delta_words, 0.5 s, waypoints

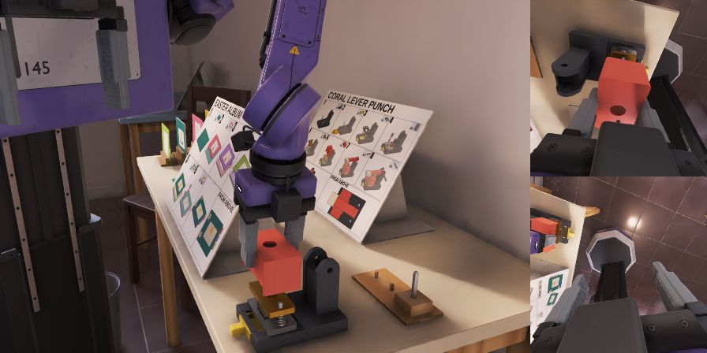R -182 56 410, 0 100 0, -63 0 -78, 94. L 4 283 558, -7 98 19, -93 0 -36, 53. Base. Camera 1190, 0 30 95, 100 1 0

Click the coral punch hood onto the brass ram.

R left 1 L right 1 down 34 away 1 tipaway 0 close 10 B500500500
